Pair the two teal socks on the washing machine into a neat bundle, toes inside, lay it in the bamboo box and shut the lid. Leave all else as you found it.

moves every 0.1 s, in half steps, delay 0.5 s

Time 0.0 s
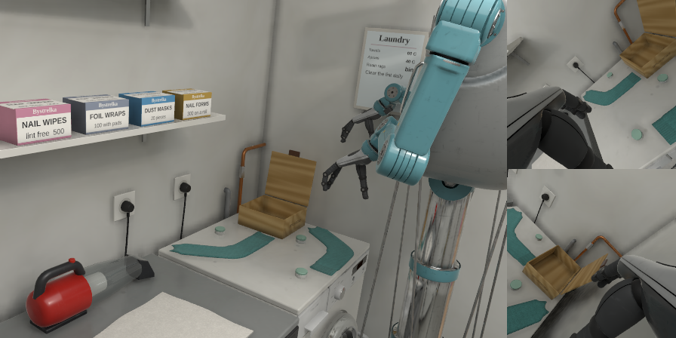C517 R609590671500600500413500549096t515488623i521606624m504606625e680553609 L581606570500600500587500451096t515512623i521394624m504394625e589559485

hold
B501505501
B504516504
B507531508
B510544511
B512552513
B512554513
B511551512
B509543511
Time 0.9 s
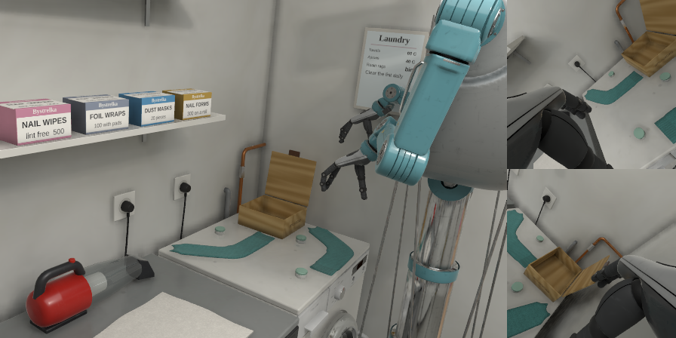C517 R606591668499600499412500548096t515488623i521606624m504606625e677553607 L579606567499600500588500452096t515512623i521394624m504394625e587559483

B507530508
B504515504
hold
hold
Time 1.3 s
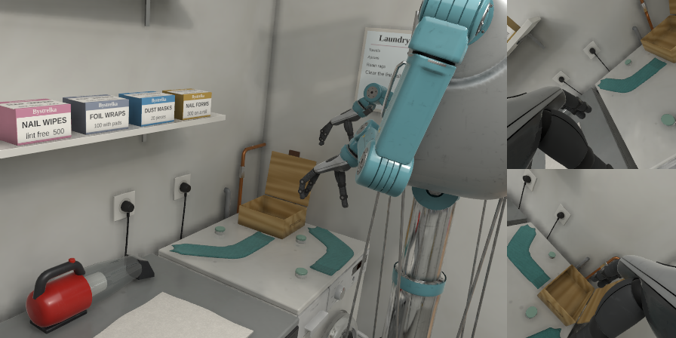C517 R584590647500600500411500545096t515488623i521606624m504606625e659553592 L560606545500600500589500455096t515512623i521394624m504394625e574559464

hold
hold
hold
hold
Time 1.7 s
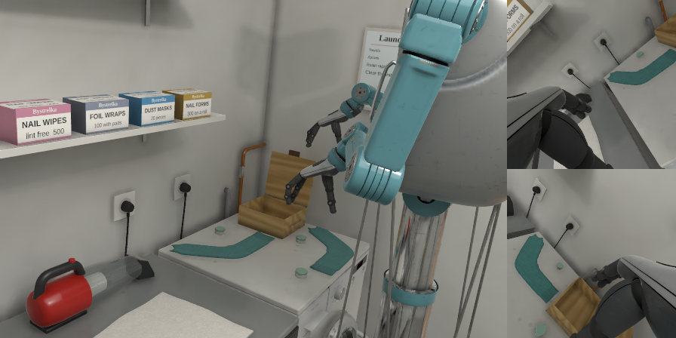C517 R573590637500600500410500543096t515488623i521606624m504606625e648553582 L552606535500600500590500457096t515512623i521394624m504394625e566559451

hold
hold
hold
hold
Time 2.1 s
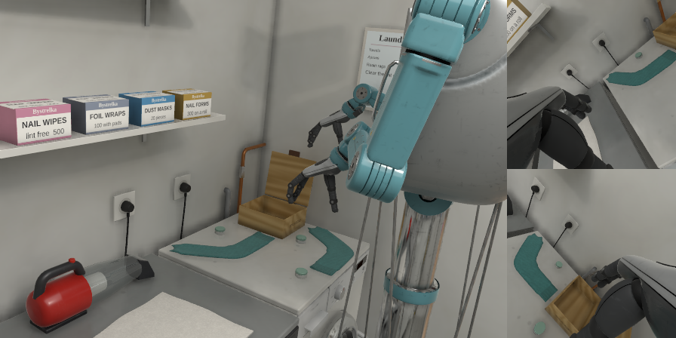C517 R575590639500600500410500543096t515488623i521606624m504606625e648553582 L553606536500600500590500457096t515512623i521394624m504394625e566559452

R483484488500498500500t500503501i500497501m500497500 L485484484
R468468476500494500500t500508501i500492501m500491500 L470466470
R451450465500492500500t500512501i500489501m500488500 L452446455
R438438454500490500500t500511500i500488500m500488500 L440432442
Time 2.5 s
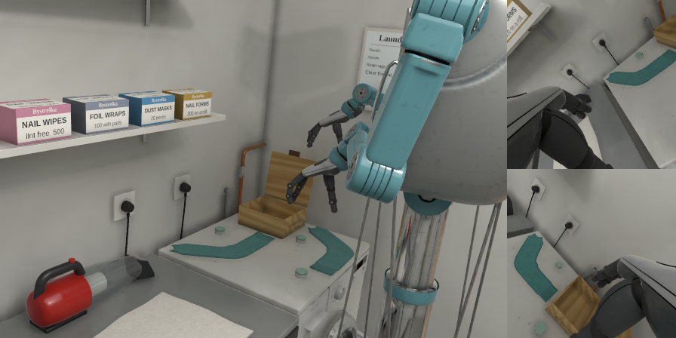C517 R574590639500600500410500543096t515488623i521606624m504606625e648553582 L553606536500600500590500457096t515512623i521394624m504394625e566559452

R431430450500488500500t500511500i500489500m500488500 L434424436e451484446
R429428449500488500500t500512500i500489500m500488500 L434424436e448480450
R431428450500488500500t500512500i500489500m500489500 L435426439e452476451
R431430450500488500500t500511500i500494500m500498500 L435426439e454472452
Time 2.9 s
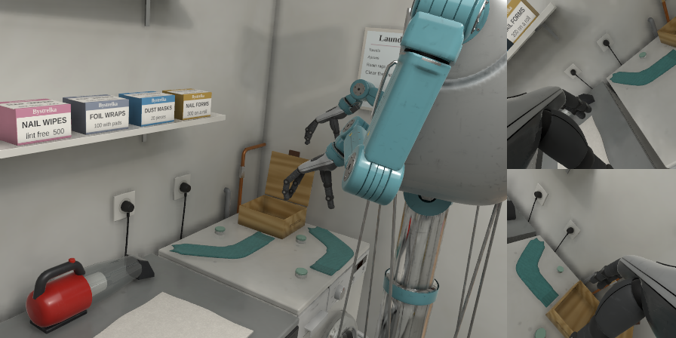C517 R570586635500600500409500541092t515493624i521600626m504601625e647553583 L549601532500600500590500457096t515512623i521394624m504394625e564558449

R431430450500488500500t500501500i500499500m500499500 L436424437
R431430450500488500500t500501500i500498500m500499500 L436424437
R431430450500488500500t501514498i500489499m500492499 L436426437
R431430450500488500500t500501500i500498500m500498500 L434426436
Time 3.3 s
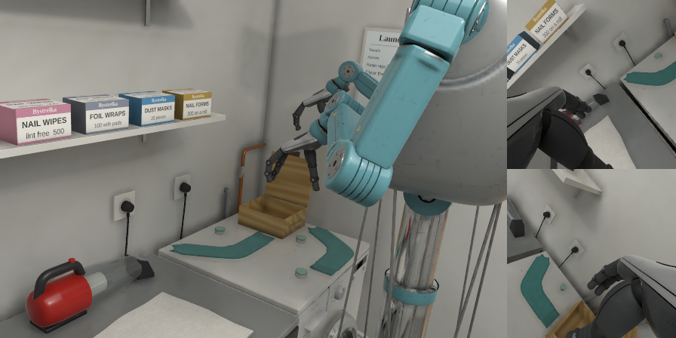C517 R555571625500600500406500533063t515508624i521585626m504586625e637553587 L535585518500600500590500457096t515512623i521394624m504394625e555555437

R432432452500488500500m500499500 L434424436
R437438456500488500500 L435424439
R453452466497492501500 L436424437e464446453
R471470479497496501500i500501500 L436424437
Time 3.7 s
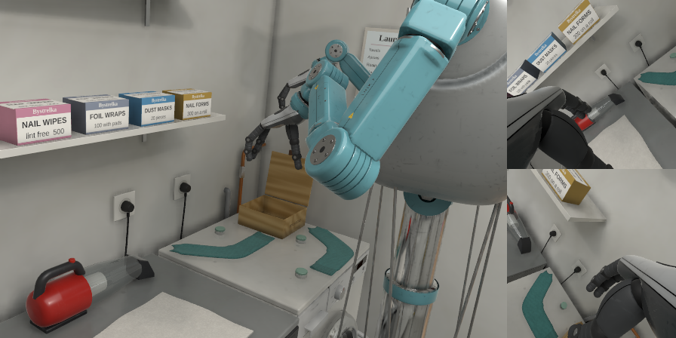C517 R540556614500600500403500524054t515513624i521581626m504582625e621549591 L521569505500600500590500457096t515512623i521394624m504394625e545549427

R487486489500498500500 L439426440
L444432444
L458450457
L471468473
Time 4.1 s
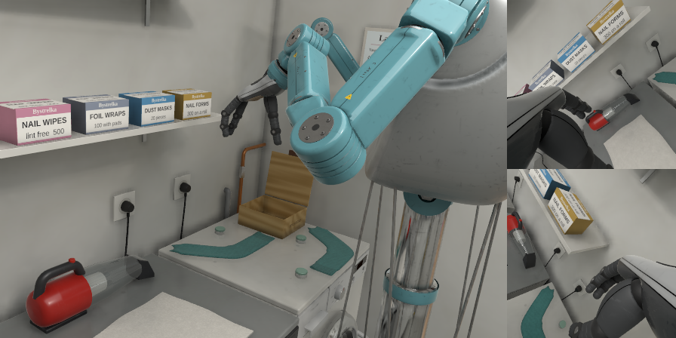C517 R526542604500600501401500516050t515515624i521579626m504580625e604542593 L507552491500600500590500457096t515512623i521394624m504394625e537540417

L485484488
hold
hold
hold
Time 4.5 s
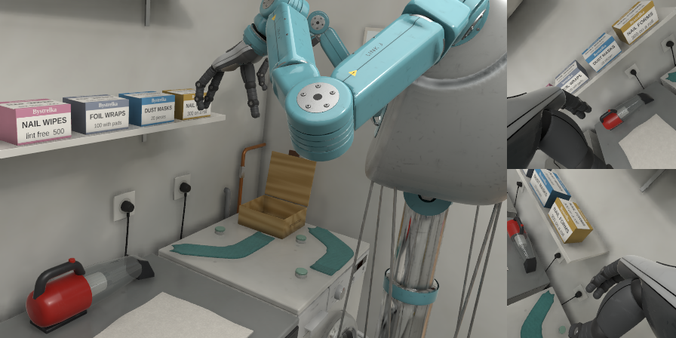C517 R524539602500600500401500515051t515514624i521580626m504580625e599539592 L494537479500600500590500457096t515512623i521394624m504394625e531528408

hold
L501502498
R500504500 L500504500
R500510500e499510497 L500510500e499508497
R500516500e499518502 L500516500e499516497
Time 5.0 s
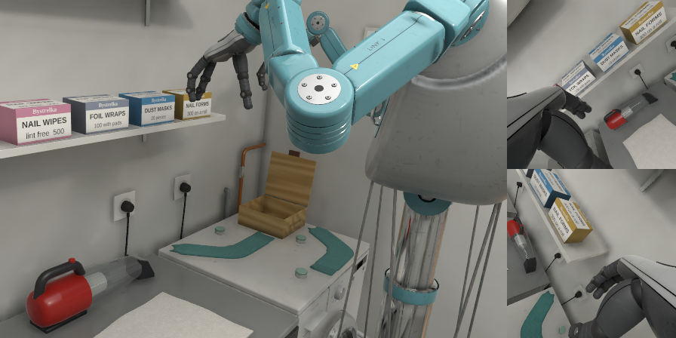C517 R524539602500600500401500515051t515514624i521580626m504580625e599540592 L492534476500600500590500457096t515512623i521394624m504394625e530525407

R500522500e501524504 L500522500e498522499
R500526500e502528505 L500528500e498528499
R500534500e502534505 L500536500e500534500
R500540500e502538505 L500540500e501540498
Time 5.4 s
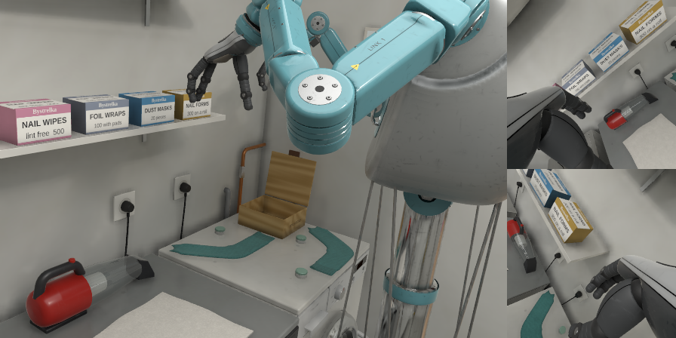C517 R524540602500600500401500515051t515514624i521580626m504580625e599540592 L492535476500600500590500457096t515512623i521394624m504394625e530526406

R500546500e505542504 L500546500e503542499
R500552500e508546501 L500552500e506544496
R500550500e506544502 L500550500e503542497
R500546500e503542503 L500544500e501542498
